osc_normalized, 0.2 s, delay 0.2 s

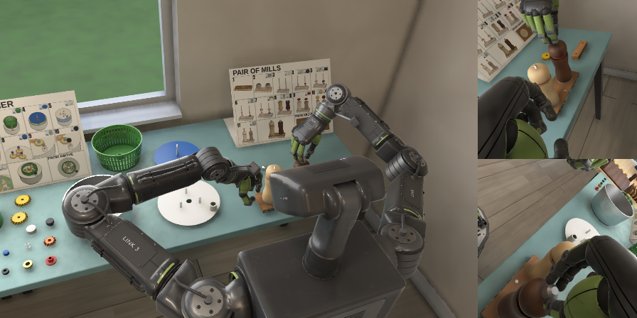R 513 -253 188, -1 0 -100, -20 98 0, 13, tips 15 33 125, 24 61 125, 7 61 125, -10 40 66, -21 39 60. L 371 -26 217, -28 -28 -92, -71 70 1, 13, tips 18 -27 107, 17 -67 108, 6 -44 74, -10 -40 66, -22 -39 59. Base. Camera -336 341 1079, 68 -29 -67, -34 -94 6

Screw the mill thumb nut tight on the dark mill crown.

[-0.002, -0.003, -0.001, 0.002, -0.004, 0.007, 1.00, 0.010, 0.069, -0.028, -0.007, -0.037, -0.012, -0.006, -0.033, -0.018, 0.000, 0.000, -0.009, -0.001, 0.000, -0.010, -0.004, -0.005, 0.001, 0.000, 0.000, 0.000, 0.73, 0.000, 0.000, 0.000, 0.000, 0.000, 0.000, 0.000, 0.000, 0.000, 0.000, 0.000, 0.000, 0.000, 0.000, 0.000, 0.000, 0.000, 0.000]
